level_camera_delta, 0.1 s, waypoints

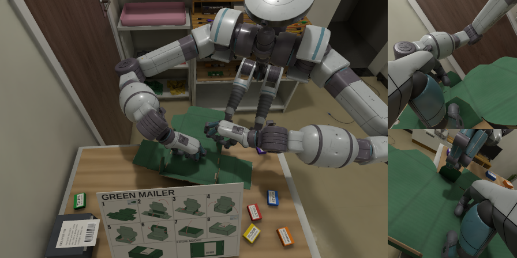R -18 807 471, 1 100 3, 98 0 -20, 22, tips 25 28 131, 25 87 132, 9 55 88. L 87 748 520, -48 86 18, 81 51 -29, 27, tips 24 -25 133, 25 -91 135, 8 -54 93. Base. Camera 818, 1 79 61, 100 -1 0

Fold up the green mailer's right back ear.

R499513500500500498504t500497502i499503503m500500502 L473510503500500500499t500500500i500501500m500500500 B500500500
